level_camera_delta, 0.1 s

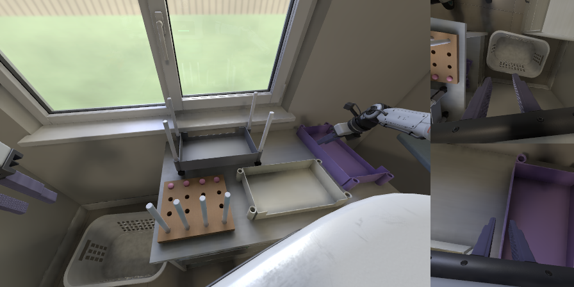R 560 510 542, -8 91 41, 98 1 18, 28. L -416 327 145, -2 100 9, -90 2 -43, 44. Base. Head -25 44. Camera 1372, 0 69 72, 100 0 0

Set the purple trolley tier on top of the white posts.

R510510498499503499500 L500500500 B500500500
